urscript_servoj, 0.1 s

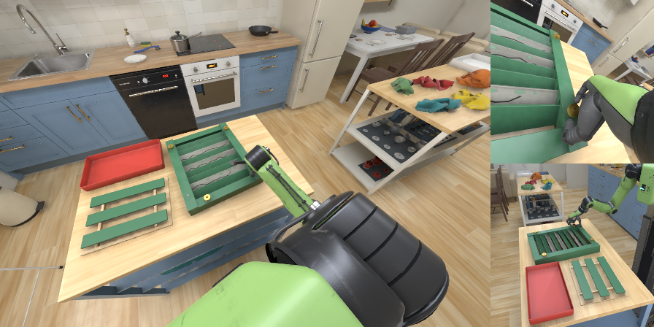R joints 1 26 119 -94 47, 453 -327 52, 0 0 -100, 75 -66 0, 24, tips 17 20 106, 17 74 108, 6 44 74, -10 40 66. Torso joints 752. Base. Head -35 52. Camera 112 -43 650, 51 -35 -79, -57 -82 0
servoj([0.0208, 0.4557, 2.0826, -1.6346, 0.8167])
rq_move(192)
set_thumb([0.017, 0.020, 0.106])
set_index([0.017, 0.074, 0.108])
set_middle([0.006, 0.044, 0.074])
set_ring([-0.010, 0.040, 0.066])
set_torso([0.752])
set_base([0.000, 0.000, 0.0000])
set_head([-0.6093, 0.9061])

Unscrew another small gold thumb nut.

servoj([0.0205, 0.4568, 2.0827, -1.6345, 0.8173])
rq_move(205)
set_thumb([0.017, 0.025, 0.106])
set_index([0.017, 0.069, 0.108])
set_ring([-0.010, 0.040, 0.065])
set_base([0.000, 0.000, -0.0001])
set_head([-0.6082, 0.9060])
